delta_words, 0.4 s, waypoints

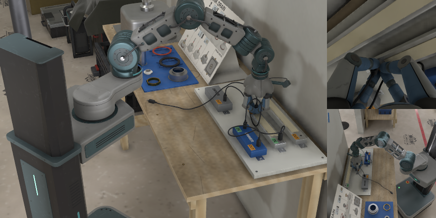R 320 1040 1636, 1 99 14, -85 8 -52, 8, tips 0 -18 155, 8 0 152, 0 9 152, -16 0 155. Base. Camera 1092, -1 53 85, 100 2 0

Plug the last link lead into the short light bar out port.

R up 9 near 4 tipaway 0 open 33t500486503i523500506m500519506r483500503 B500500500
